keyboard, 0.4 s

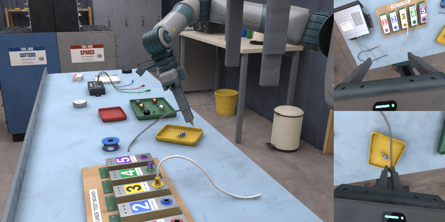R 70 354 959, 39 92 -7, 17 0 99, 10. L 128 100 497, 0 100 0, -18 0 98, 128. Camera 417, 0 33 94, 100 0 0

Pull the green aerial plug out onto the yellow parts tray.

R> a1 s1 x10
